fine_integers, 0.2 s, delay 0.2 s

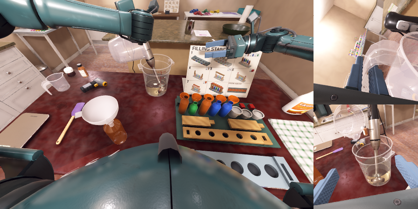R 607 -177 321, 23 94 -26, 97 -24 0, 100. L 624 186 419, 85 52 -8, 4 -22 -98, 12. Base. Head 5 50. Camera 106 7 516, 64 6 -76, 9 -100 0
60703,-17736,32105,-16020,-12572,-12231,10000,62370,18554,41852,-15930,6916,-9247,1161,0,0,0,869,8680

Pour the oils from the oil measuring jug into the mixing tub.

60685,-17749,32113,-16023,-12571,-12233,10000,60712,26623,38629,-19273,4355,-11950,0,-1,21,1,868,8672
